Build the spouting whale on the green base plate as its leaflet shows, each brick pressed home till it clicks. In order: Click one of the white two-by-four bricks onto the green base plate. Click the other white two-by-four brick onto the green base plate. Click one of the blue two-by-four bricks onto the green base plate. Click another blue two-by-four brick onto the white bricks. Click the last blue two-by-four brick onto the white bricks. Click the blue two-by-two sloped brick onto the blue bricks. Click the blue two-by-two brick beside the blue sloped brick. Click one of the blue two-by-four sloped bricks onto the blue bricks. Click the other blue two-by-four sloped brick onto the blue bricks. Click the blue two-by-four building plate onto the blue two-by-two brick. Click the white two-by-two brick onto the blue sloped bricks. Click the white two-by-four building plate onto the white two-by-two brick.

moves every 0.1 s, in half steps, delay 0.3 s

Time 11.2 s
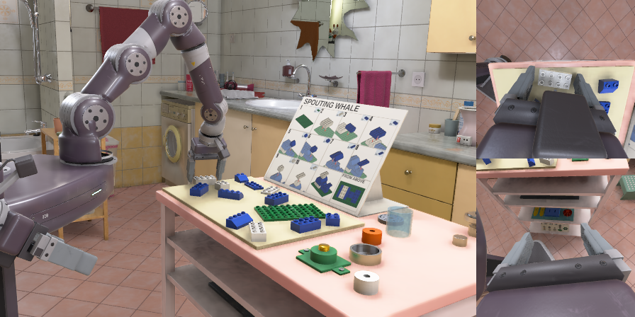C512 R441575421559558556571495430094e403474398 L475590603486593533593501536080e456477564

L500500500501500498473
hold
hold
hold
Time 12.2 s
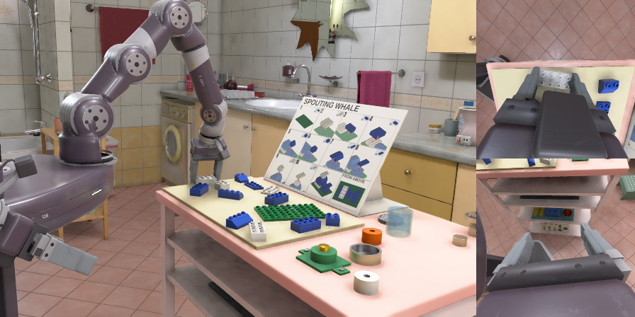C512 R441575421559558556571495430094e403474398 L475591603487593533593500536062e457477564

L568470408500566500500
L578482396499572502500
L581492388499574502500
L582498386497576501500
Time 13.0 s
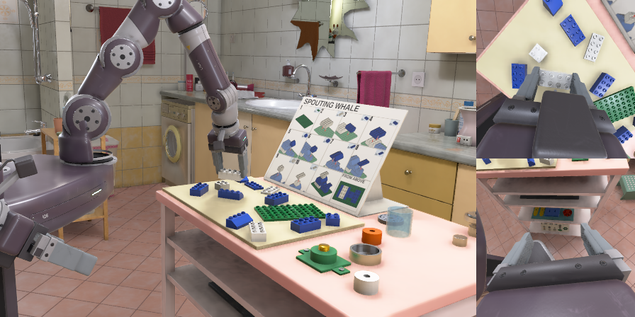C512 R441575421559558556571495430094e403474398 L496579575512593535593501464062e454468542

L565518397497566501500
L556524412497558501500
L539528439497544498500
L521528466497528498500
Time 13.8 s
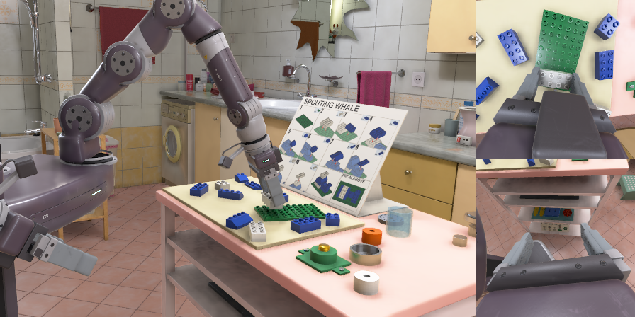C512 R441575421559558556571495430094e403474398 L524585534535593509524501403062e465475530

hold
L497502505500502500500
L493504507502504501500
L494508506
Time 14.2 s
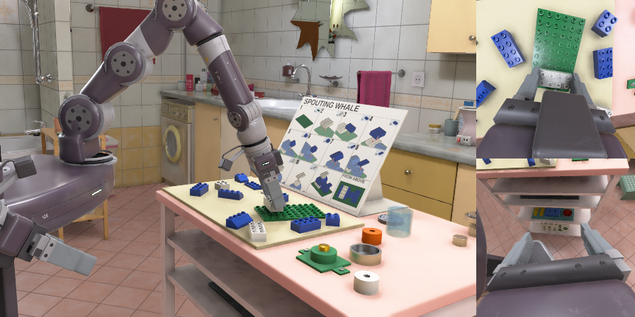C512 R440575421559558556571495430094e403474398 L524586533535593509523501403062e466475529

L496510502501502498500
L497510501501502498500
L499510502
L500510500
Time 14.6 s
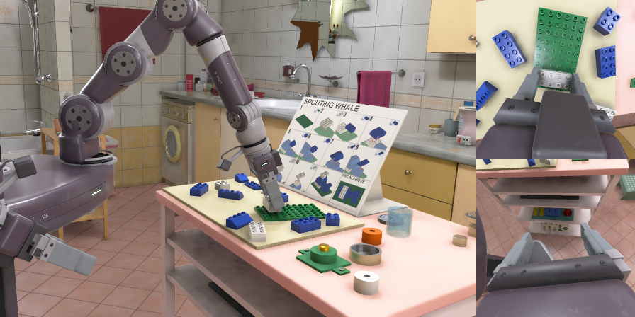C512 R440575421559558556571495430094e403474398 L523586534535593509521501402062e466475530

L500508500
hold
hold
L497506501
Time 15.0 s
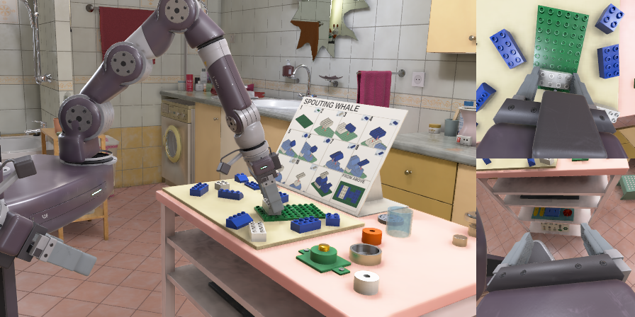C512 R440575421559558556571495430094e403474398 L523588534535593509520502402062e467476530

hold
hold
L496506500
hold
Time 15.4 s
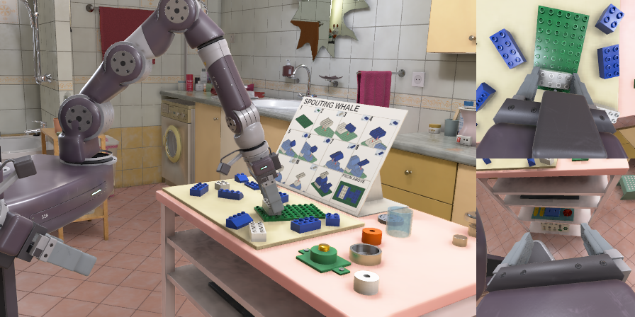C512 R440575421559558556571495430094e403474398 L523588534536593509520502402062e467476530

L496506500
hold
hold
L494506498
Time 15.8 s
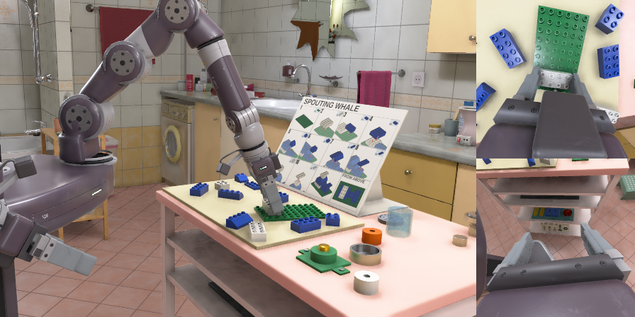C512 R440575421559558556571495430094e403474398 L523588534536593509520501402062e467476530

hold
hold
hold
L497514501
L502520501
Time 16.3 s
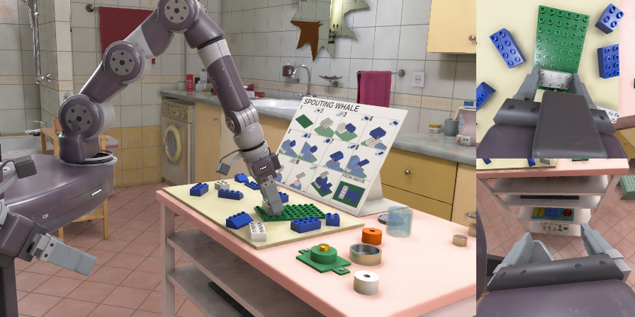C512 R440575421559558556571495430094e403474398 L523588534536593509520501402062e467476530

L503526502
L506532502
L506532502
L506534502
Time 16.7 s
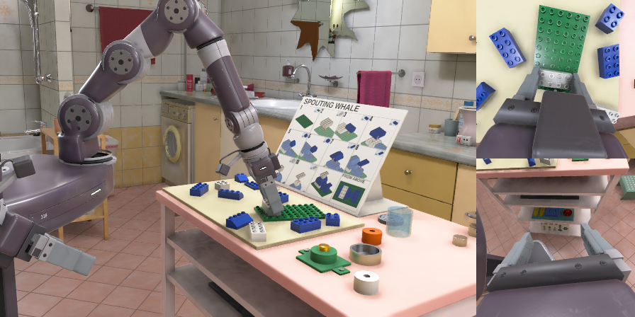C512 R440575421559558556571495430094e403474398 L523588534536593509521502402062e467477530

L506536502
R506502502
hold
hold
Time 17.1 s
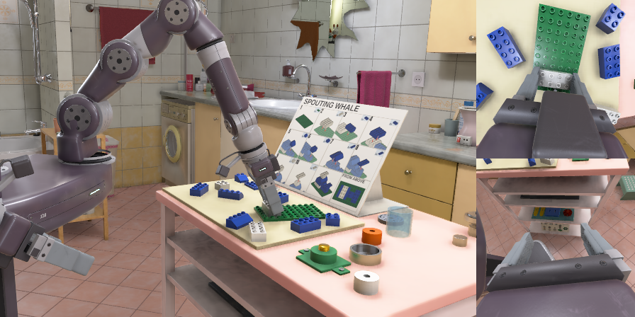C512 R440575421559558556571495430094e403474398 L523589534537593508521500402062e468478530

L503520502501502503500
L502508501500500500510
L502506501
hold
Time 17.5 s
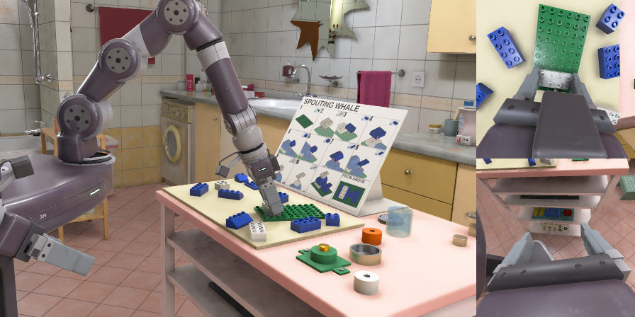C512 R440575421559558556571495430094e403474398 L523589534537592508521500402062e467478530

hold
L502498501
L502482501
L501460498502502501500
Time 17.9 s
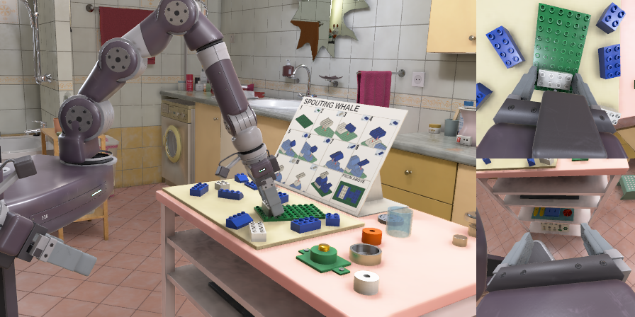C512 R440575421559558556571495430094e403474398 L523590534537592507521499402072e467478530

L495440485501504503500
L489430465499506502507
L483444430499510502500
L478470401499510502500
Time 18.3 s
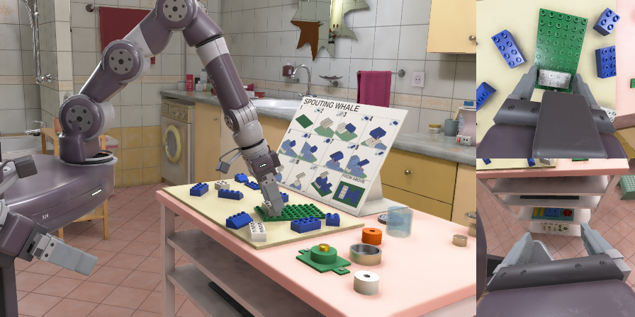C512 R441575421559558556571495430094e403474398 L523587534537592508521500402072e465475530

L476500385499510502500
L475522387499510502500
L477534402499508502500
L482540420499508502500
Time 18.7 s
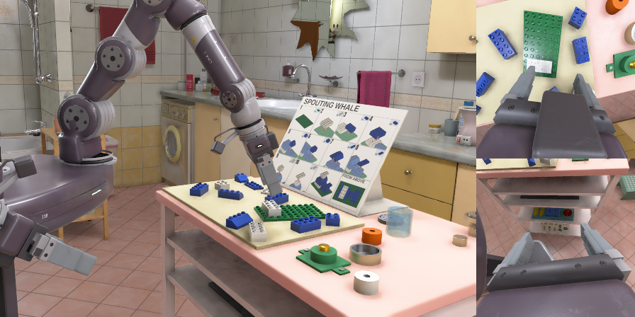C512 R440575421559558556571495430094e403474398 L520573520537593506515500401079e455468524

L487542449
L493536474497504501500
L496522491
hold
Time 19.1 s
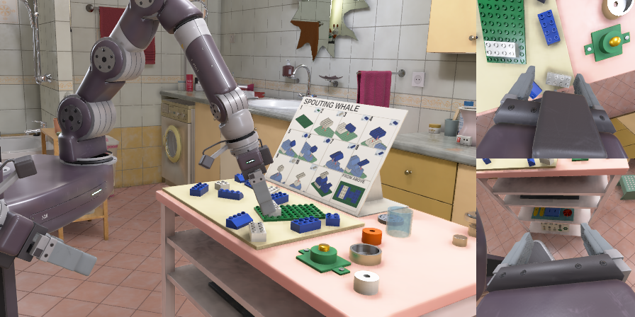C512 R440575421559558556571495430094e403474398 L516578501536593504509500400079e457471513

hold
hold
L495494504
L492492509
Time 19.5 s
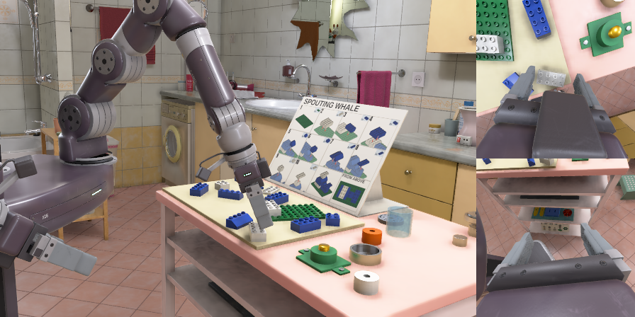C512 R441575421559558556571495430094e403474398 L515584496536593502507500400079e459473510

L495512508
L497536505
L499540502500502500500
L499530502
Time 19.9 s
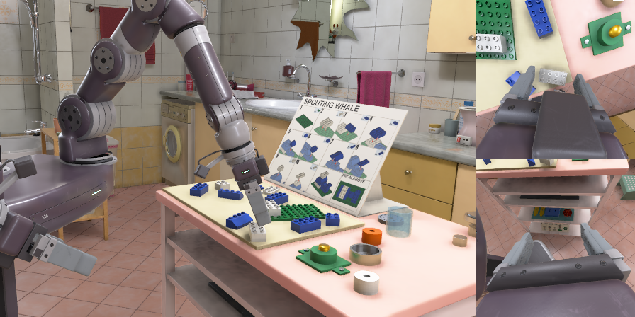C512 R440575421559558556571495430094e403474398 L514583497536593502507499400079e458472511

L499520502
L499512502
hold
hold
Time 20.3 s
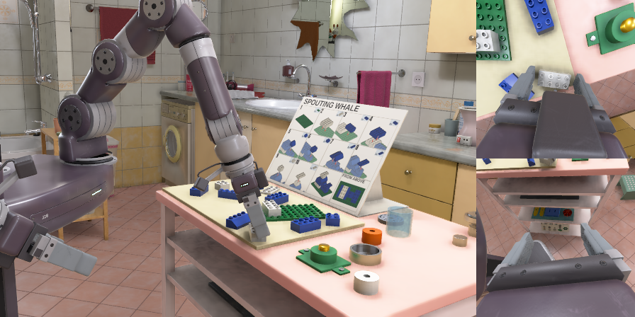C512 R441575421559558556571495430094e403474398 L514589498535593502506500400079e462476510

hold
L500502500500500500473
hold
hold
hold
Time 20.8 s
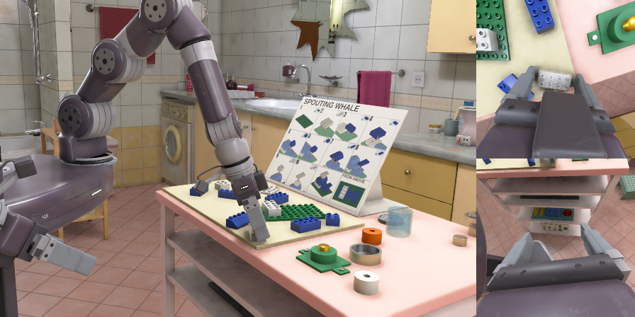C512 R440575421559558556571495430094e403474398 L513591498535593502506499400079e463477510

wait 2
L500482504501498498500
L501464510
L510454530500496500500
L523454553499492502500
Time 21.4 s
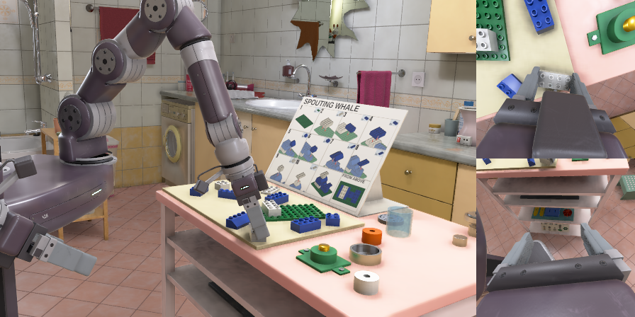C512 R440575421559558556571495430094e403474398 L514591498535593502506500400062e463477510

L536466577499492502500
L544480592502492501500
L547494598502490501500
L547500598501490498500
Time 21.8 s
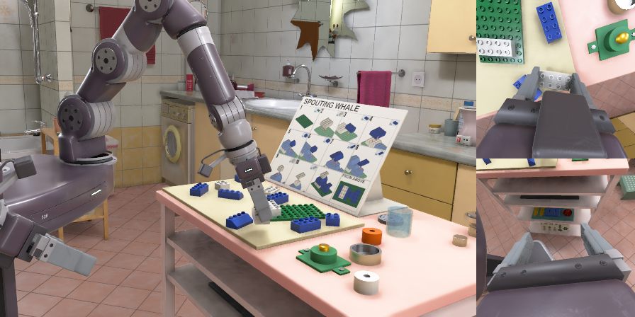C512 R440575421559558556571495430094e403474398 L515583502536593503509499400062e459472515

L542506591501492498500
L536508575501494498500
L525514554502494501500
L515516533
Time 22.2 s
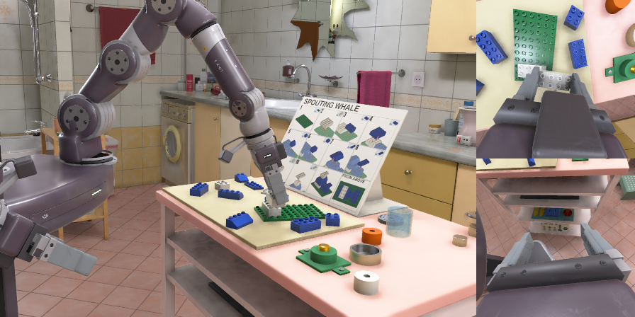C512 R440575421559558556571495430094e403474398 L526579523535593505516499401062e462473526

L506512516
L502504504501500498500
hold
hold
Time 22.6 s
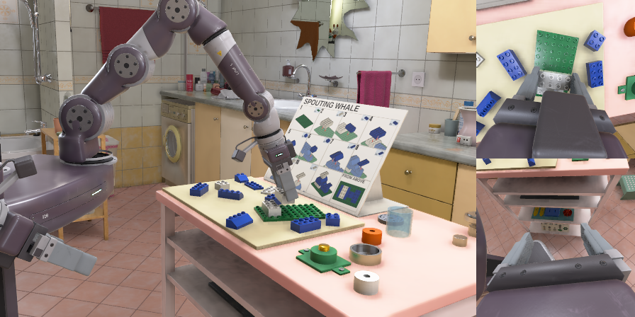C512 R440575421559558556571495430094e403474398 L532581535535594507520499402062e467476531

L497510501
L497520501498500499500
L496526500
L496524500
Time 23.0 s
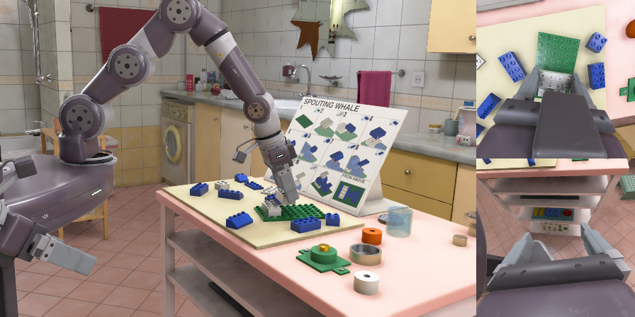C512 R440575421559558556571495430094e403474398 L532582536535593507520500402062e467477532

L497518498
L498512499
L499510502
L499508502
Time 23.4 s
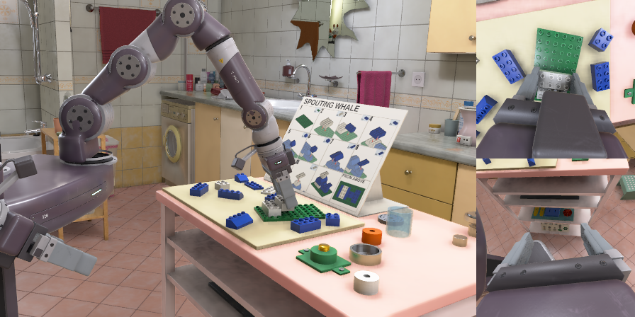C512 R441575421559558556571495430094e403474398 L532586536536593507520499402062e469479532

hold
hold
L500512500
L502520501
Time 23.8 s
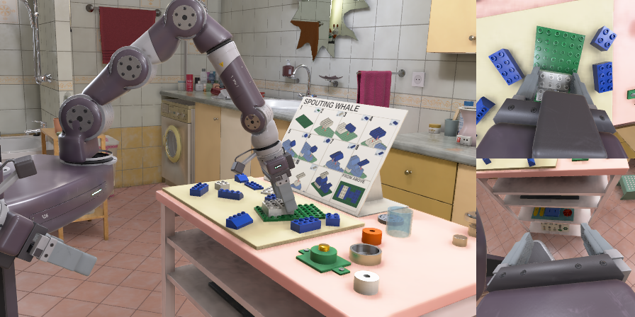C512 R440575421559558556571495430094e403474398 L532588536536593507520499402062e470480532

L502526501
L503532502
L504532500
L506536502
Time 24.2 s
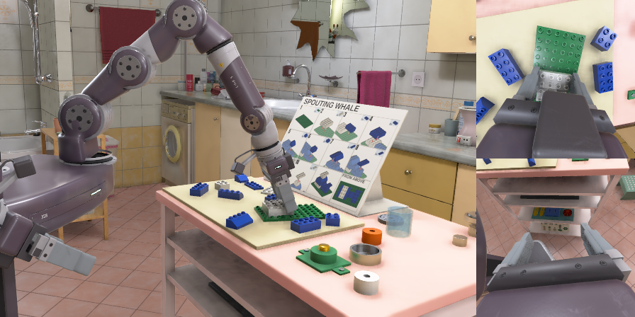C512 R440575421559558556571495430094e403474398 L532588536536593507520499402062e471480532

hold
hold
hold
L502522501499500502500
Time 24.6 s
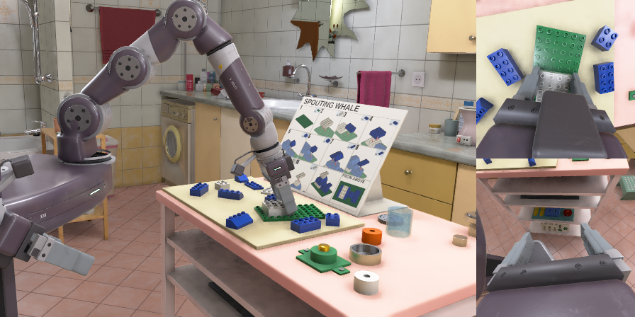C512 R440575421559558556571495430094e403474398 L532589536536593507520499402062e472481532

L500508500500500500510
L500506500
L502498501
L502484501
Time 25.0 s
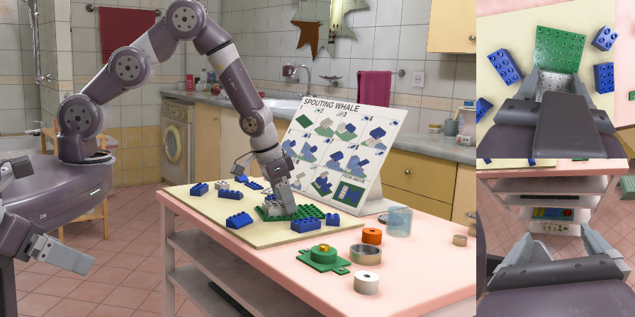C512 R440575421559558556571495430094e403474398 L532589536537593507521500402062e471481532

L501468503500496500500
L499452513499480497500
L497446531501464498475
L494464562502450497500
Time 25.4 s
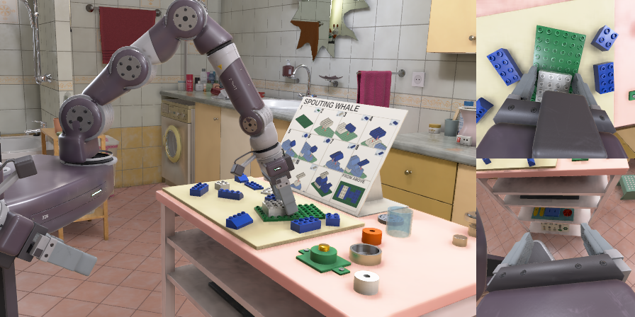C512 R441575421559558556571495430094e403474398 L532588536537593507521500402072e470480531

L490492586502442497500
L491514589502446497500
L491524577504454498500
L493524552504466498500
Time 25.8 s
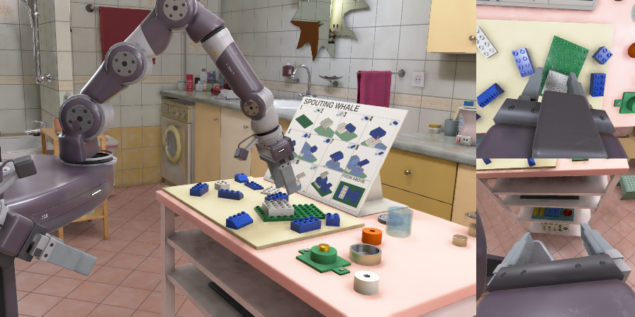C512 R440575421559558556571495430094e403474398 L531579543535592516543499410047e465475532

L493520529501478498500
L496512514
L500506504502496501500
hold
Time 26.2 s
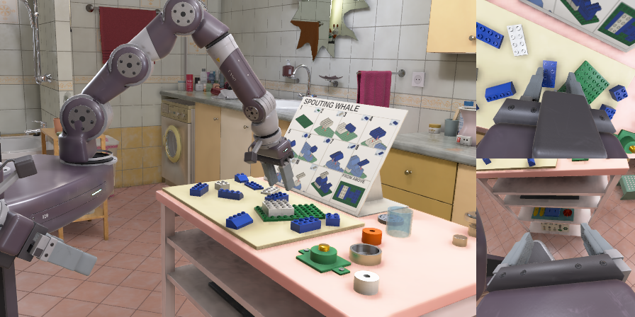C512 R441575421559558556571495430094e403474398 L529582557529592527569499428047e468478537

hold
L494514501498502499500
L491526504
L493532503
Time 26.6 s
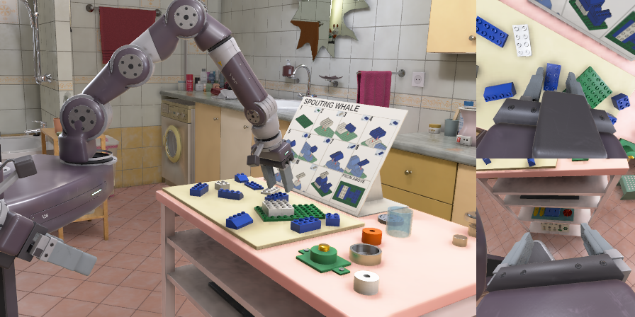C512 R440575421559558556571495430094e403474398 L529583560527591530574500433047e469479537

L498528499
L498520499
L497512501
hold
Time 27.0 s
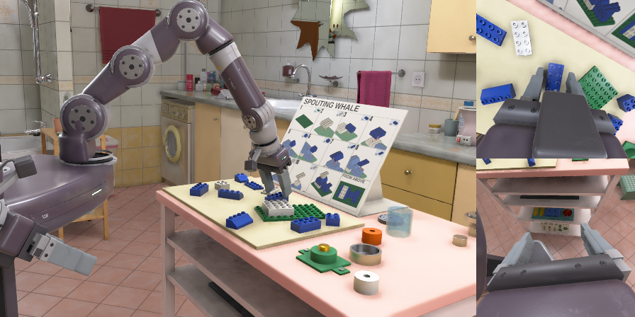C512 R440575421559558556571495430094e403474398 L528588560528592529574499433047e471481538

L500502500
L500502500500500500473
hold
hold
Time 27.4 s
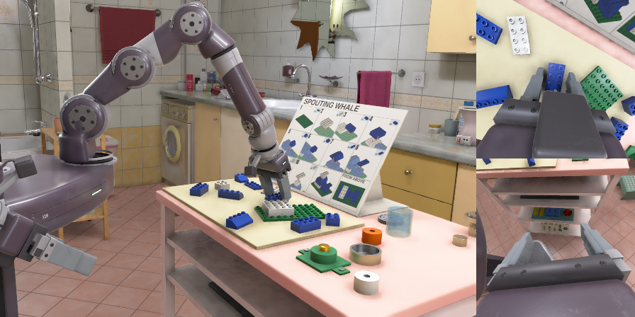C512 R440575421559558556571495430094e403474398 L528590560528592529574499433047e472483538

hold
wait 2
L501484498500506500500
L503468495500514500500
L510456485500524500500
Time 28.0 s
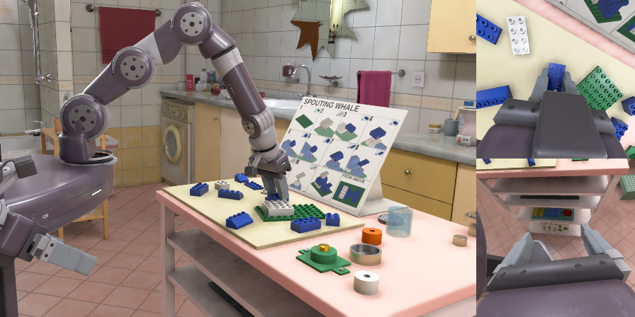C512 R441575421559558556571495430094e403474398 L528591560528592529574499433030e472483538

L521452471500534500500
L537464445500546500500
L552480426500552500500
L553498424500550500500
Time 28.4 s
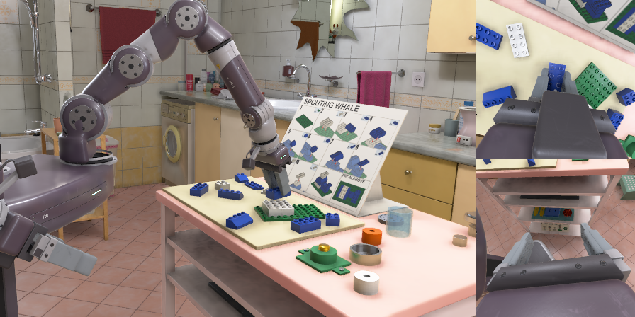C512 R441575421559558556571495430094e403474398 L529586559530591527569499427030e469479538

L543508435498544499500
L529514454498532499500
L516516475498520499500
L508512488500510500500
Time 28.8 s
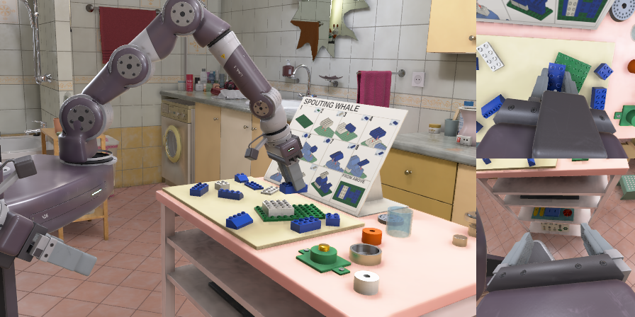C512 R440575421559558556571495430094e403474398 L539579545538591515537500407030e469478534

hold
hold
hold
hold
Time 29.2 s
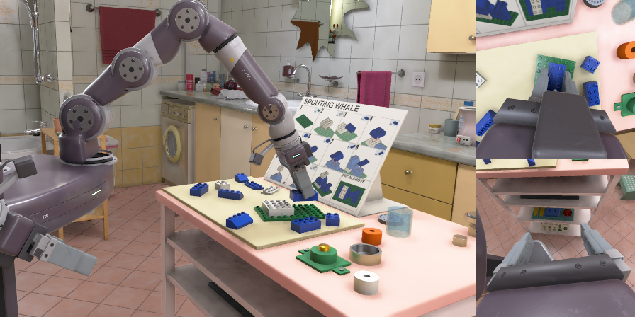C512 R441575421559558556571495430094e403474398 L544581538540591508521499402030e472481533

hold
L497502501
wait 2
L499500502
hold
L499502502
L498512499
L498522499498500499500
L498524499
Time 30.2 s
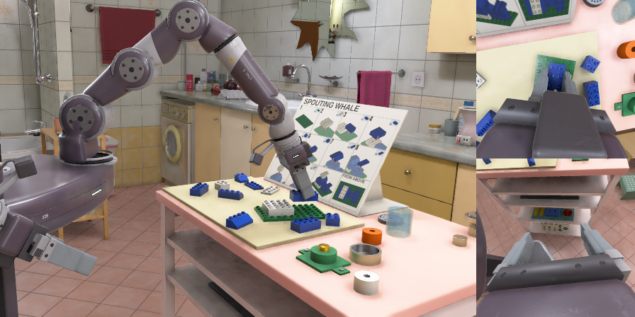C512 R441575421559558556571495430094e403474398 L543581538540591508521499402030e472481533

L497520501
L496516500
L497512501
L497510501
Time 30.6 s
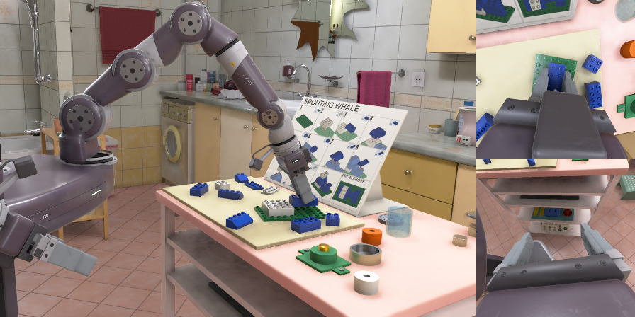C512 R441575421559558556571495430094e403474398 L543585538541591507521499402030e473483533

L500510500
hold
hold
hold
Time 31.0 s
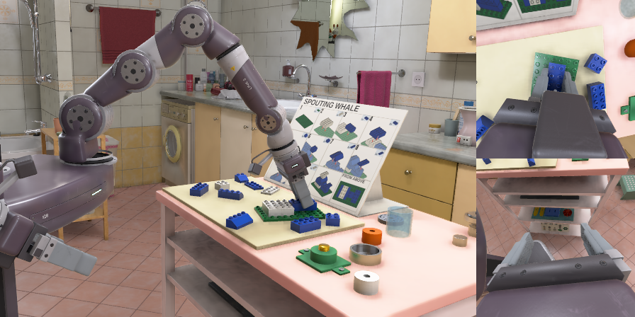C512 R441575421559558556571495430094e403474398 L543587538541591507521499402030e474484533

L499512502
L501518503
L502526501
L503532502499500502500
L503532502
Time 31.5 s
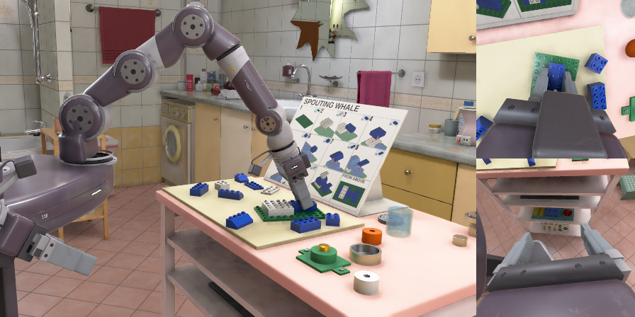C512 R440575421559558556571495430094e403474398 L543588538541591507521499402030e475484533

L505534503
L505536503
hold
hold
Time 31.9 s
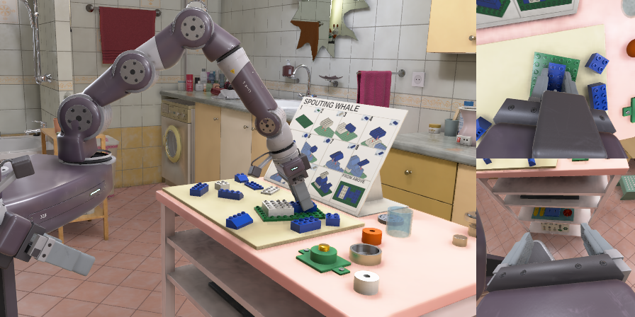C512 R440575421559558556571495430094e403474398 L543589538541591508521499402030e475485533

L501520503
L499508502500500500510
L499504502
hold
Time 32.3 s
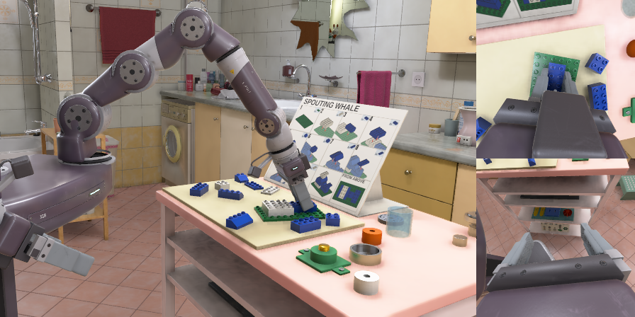C512 R440575421559558556571495430094e403474398 L543589538541591508521499402030e475486533

hold
L498496499
L498480499499502497500
L496462502500502496500
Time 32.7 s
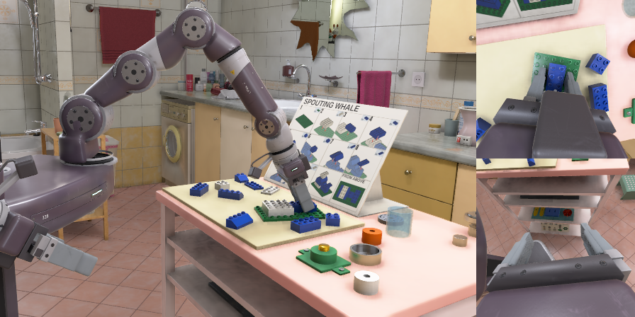C512 R441575421559558556571495430094e403474398 L543589538541591508521499402040e475485533

L487452509502504489500
L479450515502508485500
L475454517504510483539
L471470515504508486500
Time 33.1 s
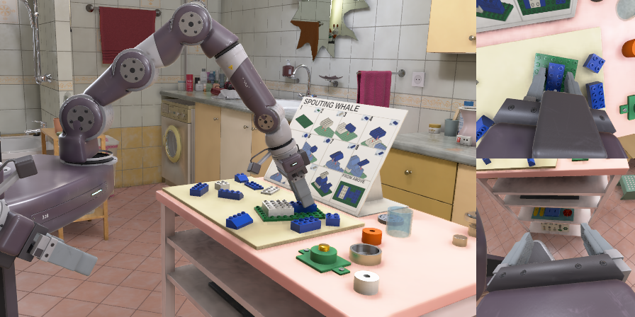C512 R441575421559558556571495430094e403474398 L543585538543590507520498402040e472482533

L471486512502506489500
L469494516501504491500
Re506494480 L470490517501504491500
L467494515501506491500
